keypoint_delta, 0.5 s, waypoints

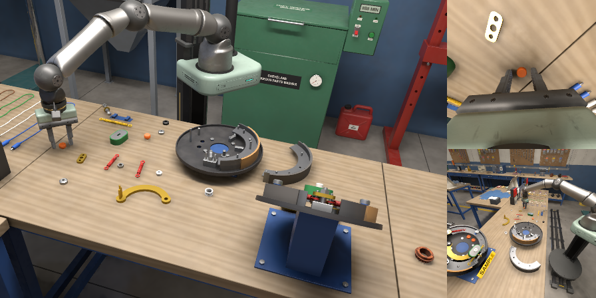R -470 686 999, 0 100 0, -87 0 -49, 40. Base. Camera 1507, 4 56 83, 100 -7 0

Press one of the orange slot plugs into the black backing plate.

R499501501467500478536501518 B500500500
